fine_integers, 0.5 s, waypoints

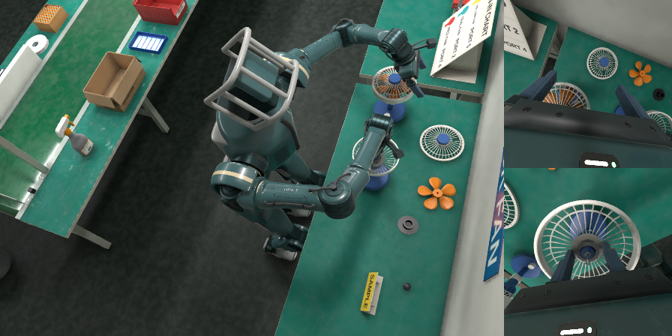R 404 84 165, 0 0 -100, -32 -95 0, 52. L 490 348 275, 50 6 -86, 11 -99 0, 110. Base. Camera 466 -595 1463, -32 36 -88, 92 34 -20
40394,8388,16463,-30990,5036,1,5223,48950,34842,27540,-29985,-1693,-8090,11000,0,0,0

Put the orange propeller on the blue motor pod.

40565,8389,20316,-31043,4734,26,5223,48941,34852,27530,-29983,-1695,-8089,11000,-1,0,0
